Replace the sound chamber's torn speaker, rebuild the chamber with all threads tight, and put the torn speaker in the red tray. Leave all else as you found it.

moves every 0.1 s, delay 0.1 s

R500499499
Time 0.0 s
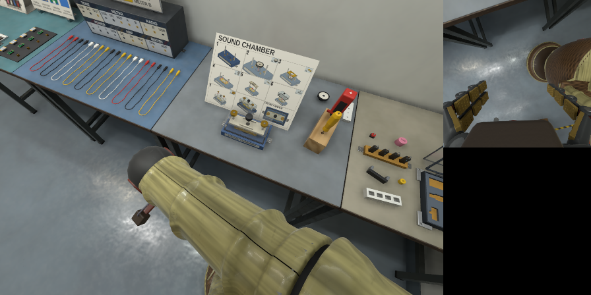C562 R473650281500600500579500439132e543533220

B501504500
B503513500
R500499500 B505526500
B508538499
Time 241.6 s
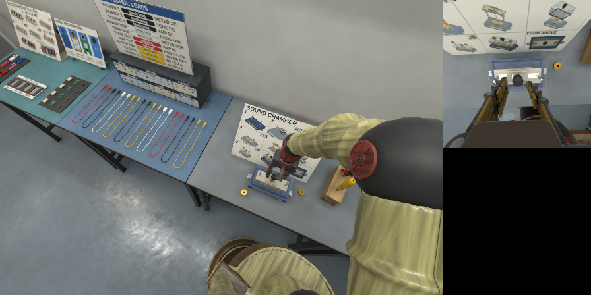C562 R562710327500600500591500459046e555552270

R479497492
R474503490
R471507489
R470510488
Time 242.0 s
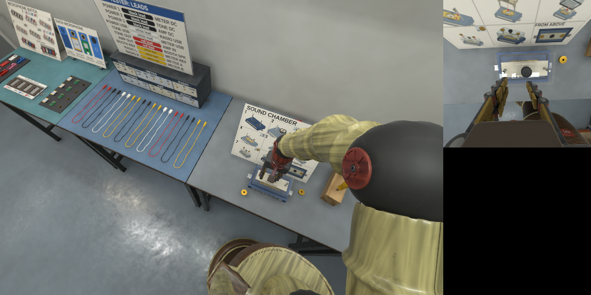C562 R553709324501600500591499459046e551550268

R471511489
R474513490
R477514491
R480516492
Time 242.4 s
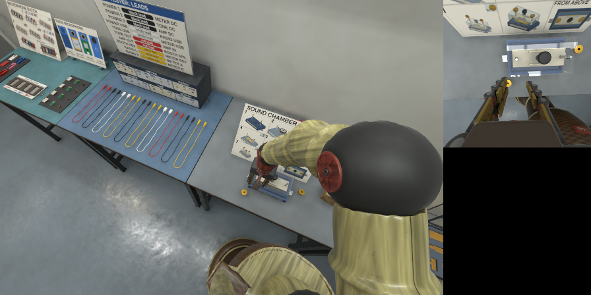C562 R541714320501600500591499459046e544553270

R483518493
R486519494
R489521495
R492523495
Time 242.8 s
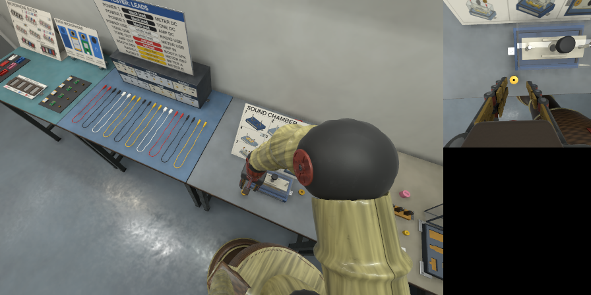C562 R533723318501600500591499459046e540558274

R494523496
R497520498501501501500
R499514498
R500505499
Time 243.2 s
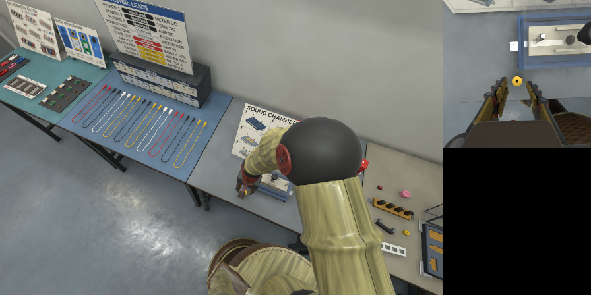C562 R531733316500600500591500459046e537565281

R500500499
hold
hold
R500507499
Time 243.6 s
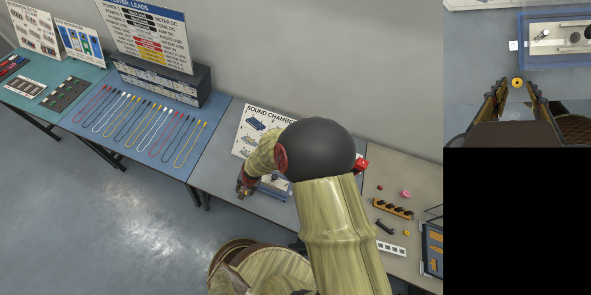C562 R530735316500600500591500458046e537567282

R500515498500499500500
R500515498
R500510498
R500504499
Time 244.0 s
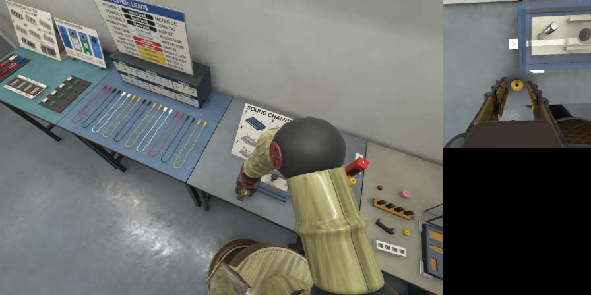C562 R530740316500600500591500459046e536571285

hold
hold
hold
R500499499500500500475
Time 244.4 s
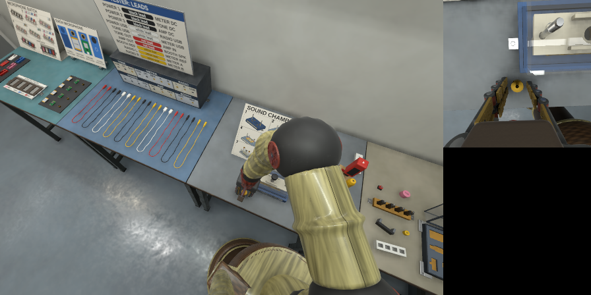C562 R530742316500600500591500459046e536572286

hold
R500498498
hold
hold
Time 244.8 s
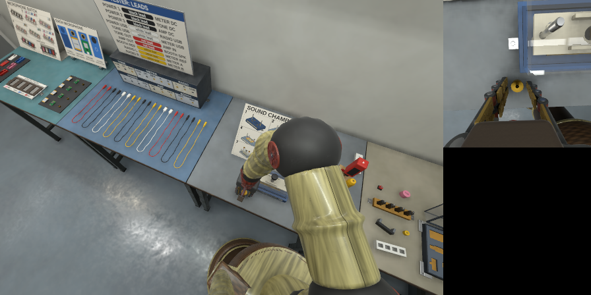C562 R530742316500600500591500459043e536572286

hold
hold
hold
hold
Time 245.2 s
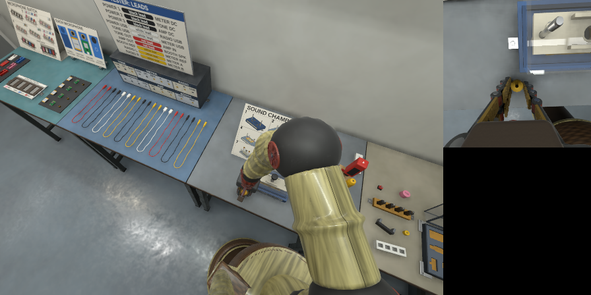C562 R530742316500600500591500459028e536572286

R500499499501500500491
R500498499
R500492499
R501485499500499500500
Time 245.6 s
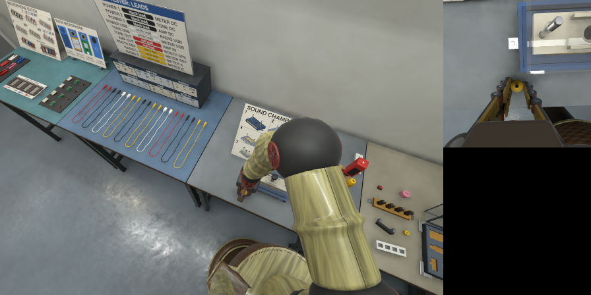C562 R530741316500600501591500459027e536572285

R501475500500497500500
R501468500500495500500
R502465501499494500500
R504465502499493500500
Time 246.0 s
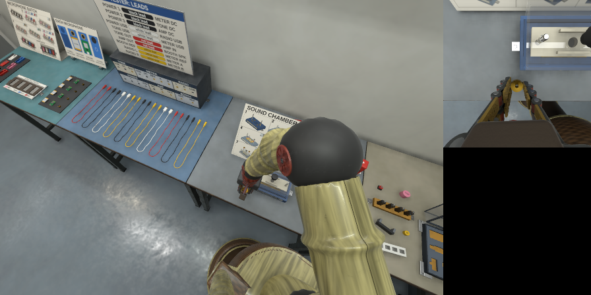C562 R531731316500600501593500464027e537564280

R505467505499492500500
R506470506500492500500
R507474507500493500500
R508478508500494500500
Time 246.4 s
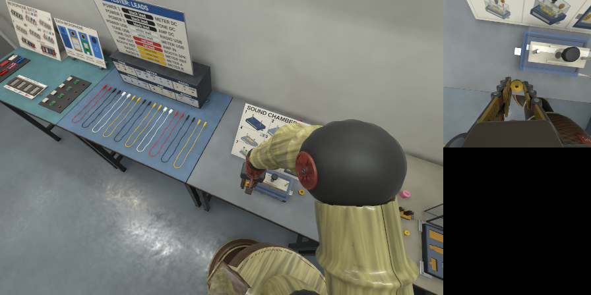C562 R533717319499600500597501475027e540555272

R509481510500494499500
R510484511500494499500
R512487513500495500500
R514490515500495500500
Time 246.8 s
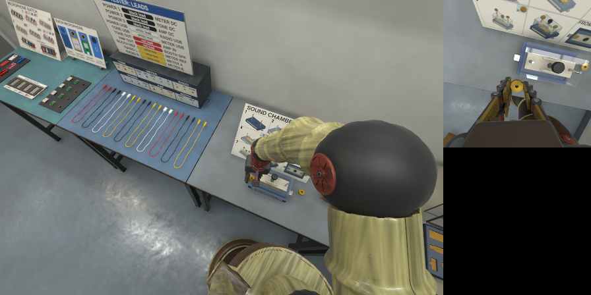C562 R537710324500600500599500484027e543551269

R518493520500494500500
R521495523500493499500
R520499521500493499500
R516502517501495500500
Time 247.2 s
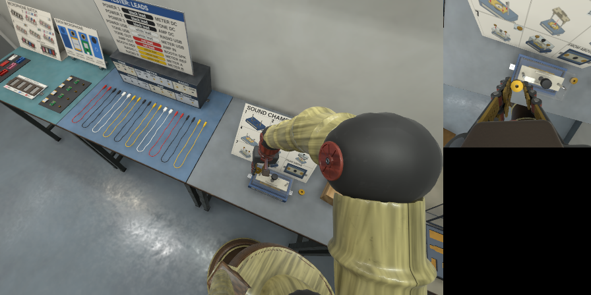C562 R545708334500600499600500494027e546552272

R510506511501496500500
R506509505
R502506501501499499500
hold
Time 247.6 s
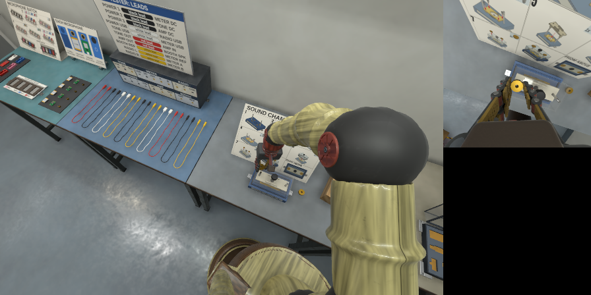C562 R548712338499600499600501499027e549556277

hold
hold
hold
R500500497
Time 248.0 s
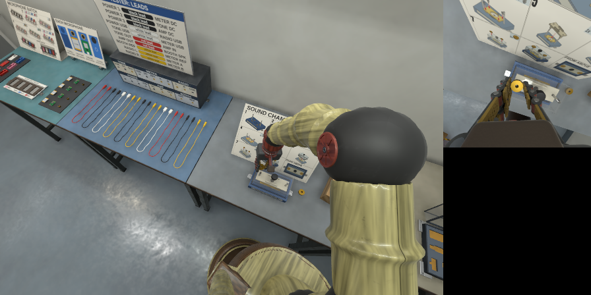C562 R549712338500600500600500499027e549556277

R500501495
R500500493
R501500493
R501500493
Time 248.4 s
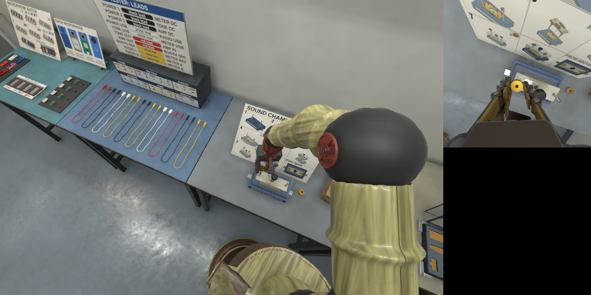C562 R548713336500600500600500499027e549556277

R500501494
R500501494
R500501494
R501501496
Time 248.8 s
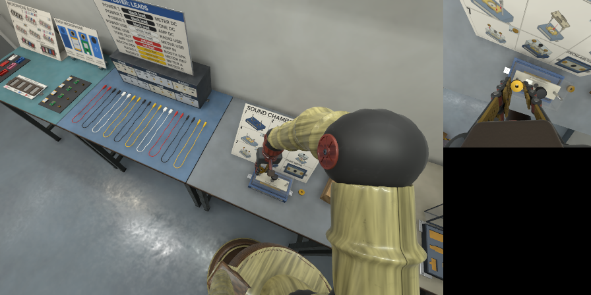C562 R549714334500600500600500499027e549556277

R501502498
R500502498
R500502499
R500502499
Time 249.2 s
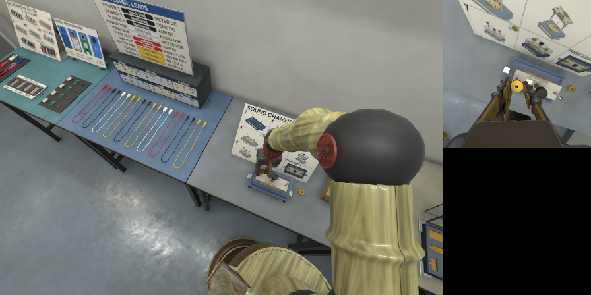C562 R549715334500600500600500499027e549557277

R500503499
R500502499
R500501499
hold
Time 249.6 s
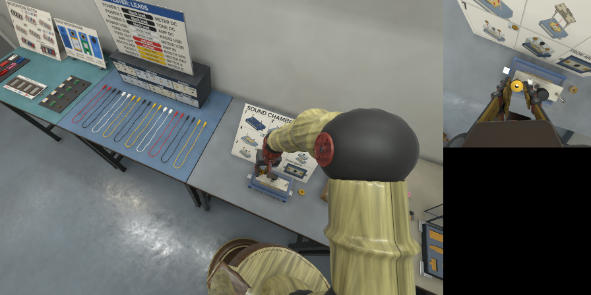C562 R549717334500600500600500499027e549558278

hold
hold
R500497498500522500500
R500498498500545501500
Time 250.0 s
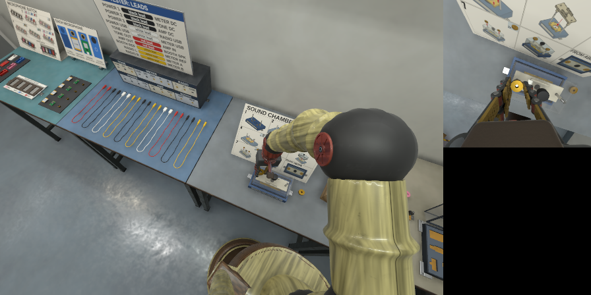C562 R549718334500600500600500495027e549558278

R500498498500554501500
R500498498500555500500
R500498498500555500500
R500498498501554500500
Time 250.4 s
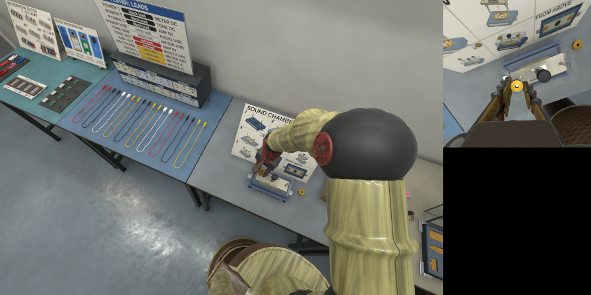C562 R549718334500600500565500424027e549558279

R500498498501554500500
R500498498500555500500
R501498498500555501500
R501498498501555500500
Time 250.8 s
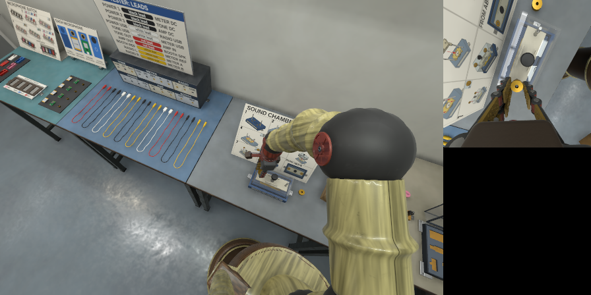C562 R549718334500600500488500401027e549559279

R501498497500555500500
R501498497500554500500
R501498497500554500500
R501498497500551500500
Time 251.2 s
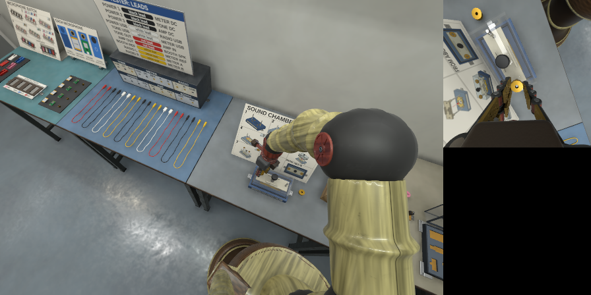C562 R549718334500600501419500441027e549558278

R501498497499532500500
R500498497499511500500
hold
hold
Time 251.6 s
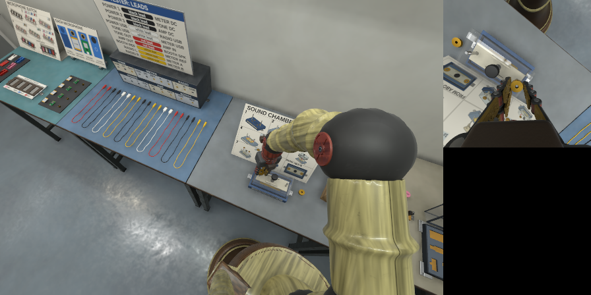C562 R549718334500600500403500476027e549559278

R500498498500500500500
hold
hold
hold
R500498499500500500500
hold
hold
hold
R500498499500500500510
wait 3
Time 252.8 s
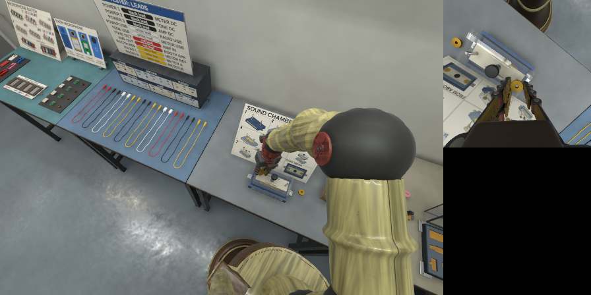C562 R548718334500600500403500477027e549559279

hold
hold
hold
R501499497500485500500
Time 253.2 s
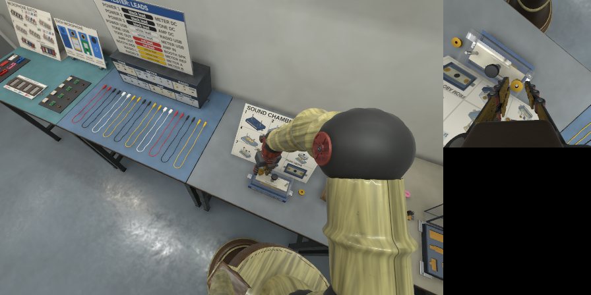C562 R548718335500600500403500477037e549559279

R501499497500462500500
R500498497500449500500
R500498498500446499500
R500498498500445499500
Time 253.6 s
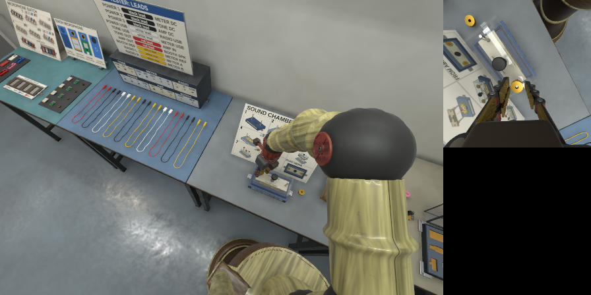C562 R548718334500600500424500435037e549559279

R500498499500445500500
R500498499500446500500
R501498499500446500500
R501498498500445500500
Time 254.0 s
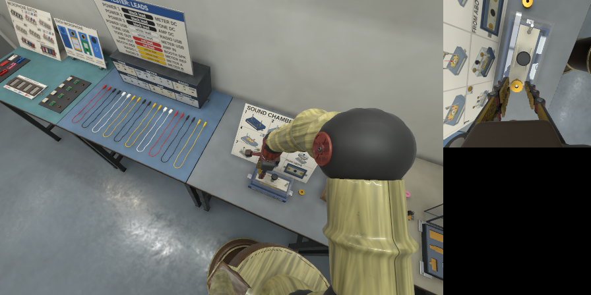C562 R548718334500600500496500400037e549559279

R500498498500445500500
R500499499500445500500
R500499499500445500500
R500498499500446500500
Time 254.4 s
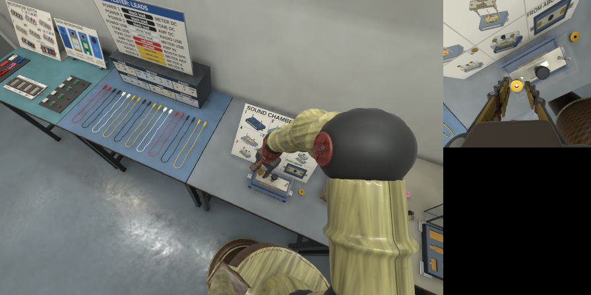C562 R548718334500600500571500430037e549559279

R500498499500446500500
R500498499500445500500
R501498498500445500500
R501498499500445500500
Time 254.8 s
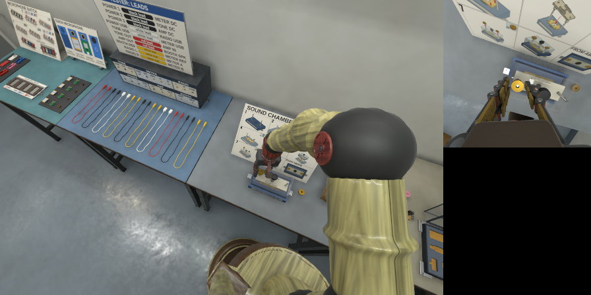C562 R548718334499600500600501505037e549559279

R500499499501445500500
R500499499501446500500
R500498498500446499500
R500498498500445499500
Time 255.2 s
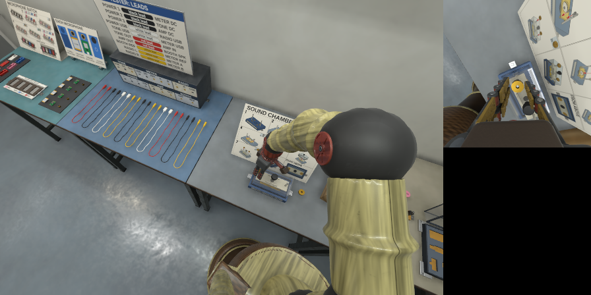C562 R548718334499600500564501577037e549559279

R500498499500445500500
R500498499500446500500
R500498499500446500500
R500499498500445500500
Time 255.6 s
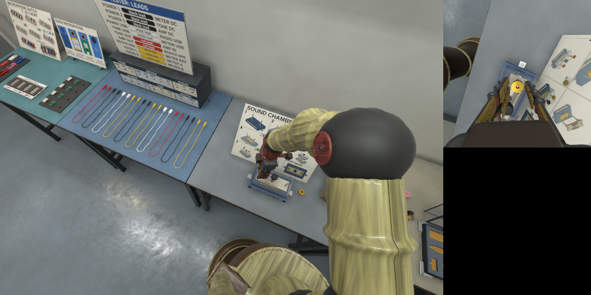C562 R549718334500600499487501599037e549559279

R500499498501445500500
R500498499501445500500
R500498499500446500500
R500498499500460500500
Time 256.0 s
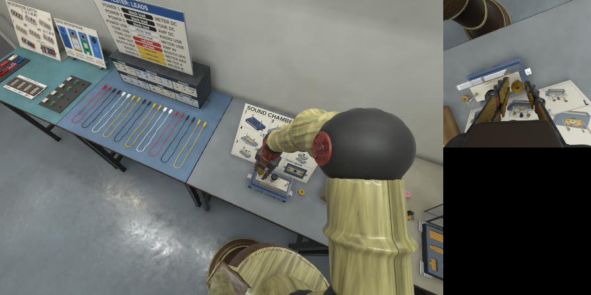C562 R548718334500600500418500557037e549559279

R500498498500482500500
R501498498500496500500
hold
R500498499500500500486
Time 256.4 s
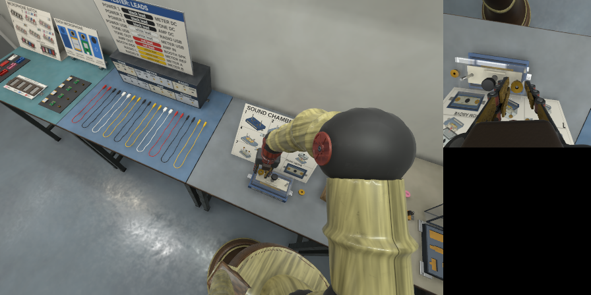C562 R548718334500600500403500523037e549559279

hold
hold
hold
hold
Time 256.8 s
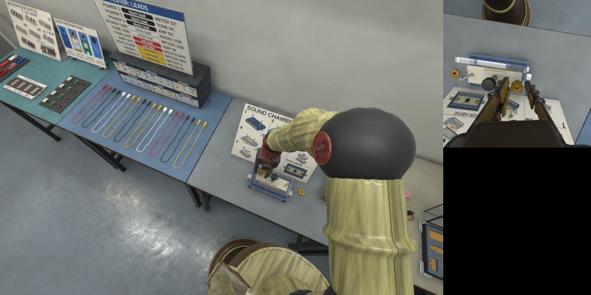C562 R548718334500600500403500523035e549559279

hold
hold
hold
R500498499500501500495
R500499499500515500500
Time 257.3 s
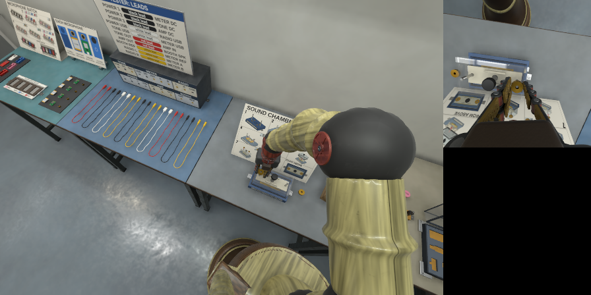C562 R548718334500600500403500524027e548559279

R500499499501536500500
R500499499501550500500
R500499499500554500500
R501499499500555501500
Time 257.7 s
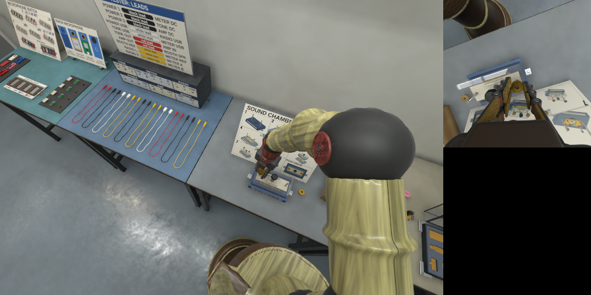C562 R548718334501600500431501572027e549559279

R501499498500555501500
R501498498500555500500
R501499498500555500500
R501499497500555500500
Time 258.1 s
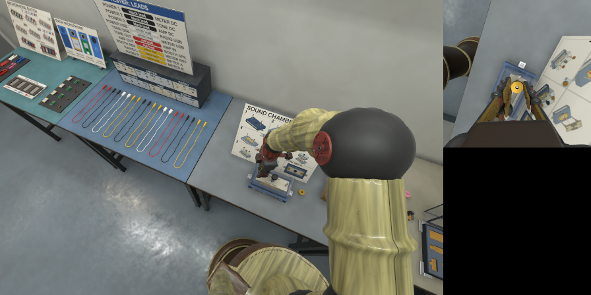C562 R549718334500600500506500600027e549559279

R501499497500555500500
R501499497500554500500
R501499497500554500500
R500499496500555500500
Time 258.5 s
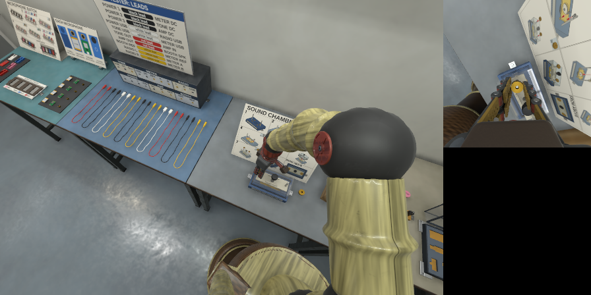C562 R549718334500600500577500563027e549559279

R500499496500555500500
R500499496500555500500
R500499496500555500500
R499499496500555501500
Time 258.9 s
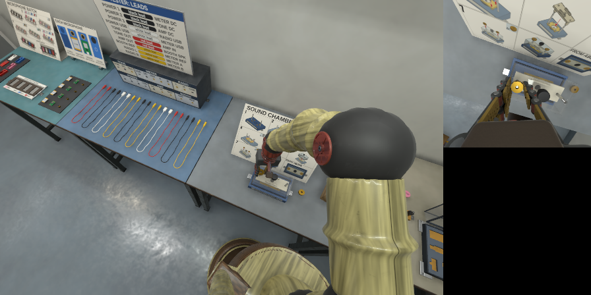C562 R549718334500600500599500485027e549559279

R499499496500555501500
R499498496500555501500
R499498496500554501500
R499499497500554501500
